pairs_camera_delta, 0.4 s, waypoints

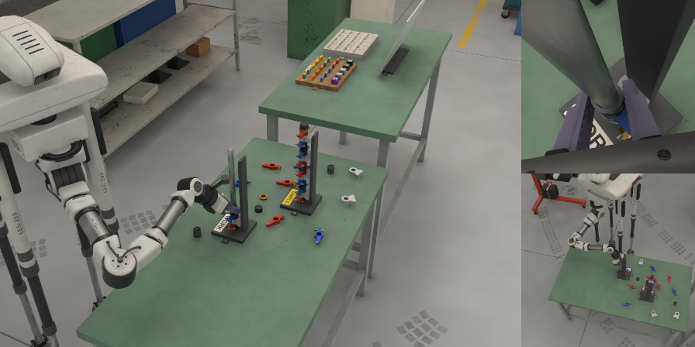R -94 121 2003, 59 34 73, 57 47 -68, 29. Base. Camera 1354, -2 -82 -58

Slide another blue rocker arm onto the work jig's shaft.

position x=-3 y=-7 z=-8 rotation rx=+0.0 ry=+0.0 rz=+0.1 grip=+13 | base forward=+0 left=+0 turn_left=+0.0
